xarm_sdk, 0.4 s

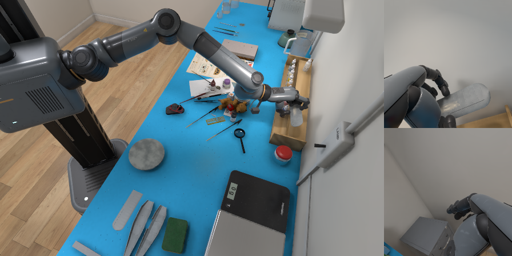R 511 -191 280, 43 74 -52, 85 -53 -5, 96, tips 17 -13 122, 29 106 123, 6 107 125, -18 107 121. L 447 875 144, 39 52 -76, -29 -71 -64, 19, tips 17 -22 108, 26 -71 109, 6 -44 67, -13 -42 59. Camera 777 290 774, -54 24 -81, 41 91 0
right.set_servo_cartesian([511.2, -190.6, 279.6, -174.5, -58.6, 53.4])
right.set_gripper_position(850)
right.move_thumb(16.8, -12.7, 121.9)
right.move_index(29.1, 106.0, 123.5)
right.move_middle(5.6, 107.0, 124.6)
right.move_ring(-18.0, 106.8, 121.1)
left.set_servo_cartesian([446.9, 875.2, 144.1, -139.8, -7.1, -28.2])
left.set_gripper_position(165)
left.move_thumb(17.4, -22.1, 107.9)
left.move_index(26.1, -70.6, 109.0)
left.move_middle(5.6, -43.8, 67.1)
left.move_ring(-13.4, -41.9, 59.4)

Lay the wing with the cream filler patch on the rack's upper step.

right.set_servo_cartesian([511.7, -190.9, 279.5, -174.5, -58.6, 53.3])
right.move_index(29.1, 105.9, 123.5)
left.set_servo_cartesian([442.3, 879.8, 133.8, -141.8, -8.5, -32.7])
left.set_gripper_position(139)
left.move_thumb(17.5, -24.1, 107.5)
left.move_index(26.2, -68.9, 108.6)
left.move_middle(5.6, -43.8, 68.2)
left.move_ring(-13.4, -41.1, 60.3)
